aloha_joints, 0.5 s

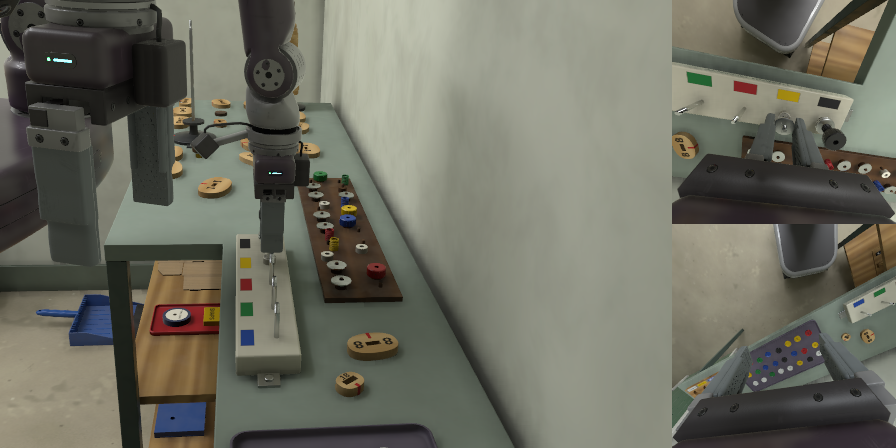R joints 5 -2 13 117 0 52 -5, 353 -215 264, 0 0 -100, 0 100 0, 94. L joints 3 21 27 122 0 10 17, 337 204 64, -1 0 -100, -33 94 0, 26. Torso joints 679. Base. Camera 572 -602 442, -17 91 -39, 98 20 5
[0.055, 0.373, 0.474, 2.132, -0.007, 0.172, 0.291, 0.28, 0.091, -0.030, 0.226, 2.047, 0.000, 0.899, -0.092, 1.00, 0.679, 0.000, 0.000, 0.000]

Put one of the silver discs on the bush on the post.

[0.055, 0.410, 0.496, 2.112, -0.008, 0.130, 0.291, 0.26, 0.091, -0.030, 0.226, 2.047, 0.000, 0.899, -0.092, 1.00, 0.679, 0.000, 0.000, 0.000]
